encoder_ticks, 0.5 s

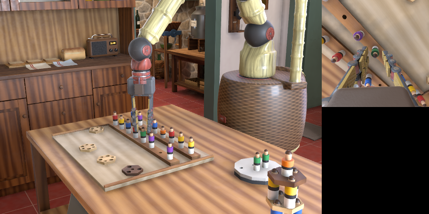R joints -19 29 31 78 1 41 -45, 632 207 87, 0 1 -100, 89 -45 0, 34. Torso joints 268. Base. Camera 981 1479 537, -30 -91 -28, -95 32 -2
1835,2381,2398,2938,2054,2517,1539,34,268,0,0,2048

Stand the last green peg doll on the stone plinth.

1834,2399,2405,2931,2054,2500,1540,1,268,0,0,2048
